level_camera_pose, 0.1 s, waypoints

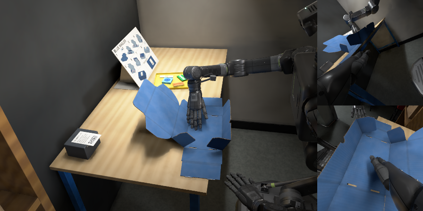R 163 815 1080, 38 90 23, -34 36 -87, 29, tips 55 104 74, 26 143 97, 3 153 102, -18 145 97, -40 123 85. L 261 923 637, -11 93 36, 26 38 -89, 30, tips 55 -104 74, 27 -143 97, 5 -153 102, -18 -145 97, -40 -123 85. Base. Camera 1649, -5 57 82, 100 9 0
R541704520538590523466536413029t500500500i500500500m500500500r500500500l500500500 L565731409489593536526538411030t500500500i500500500m500500500r500500500l500500500 B500500500

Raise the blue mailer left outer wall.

R542707521543585529470544415015t501499500i501500500m500479518r500503493l499500499 L558732411492593535522535409029
